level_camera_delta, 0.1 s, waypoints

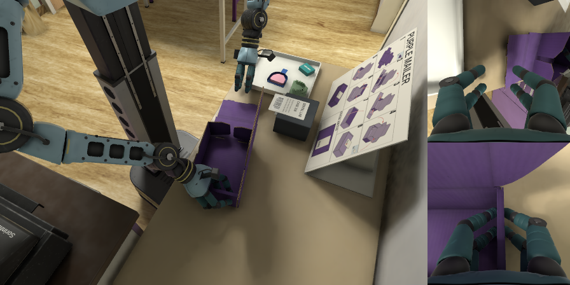R -2 699 293, 66 73 -18, -26 0 -96, 2, tips 19 -7 130, 19 12 130, -19 12 131, -19 -6 129. L 74 687 704, -16 81 -57, -21 -59 -78, 43, tips 18 30 131, 19 -30 131, -19 -30 131, -19 29 131. Base. Camera 1535, -4 83 56, 100 5 0

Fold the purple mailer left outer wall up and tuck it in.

R499504494515501495498t500524485i500464475m500461470r500536470 L503500496500499500484t500494500i500508499m500508499r500492499 B500500500
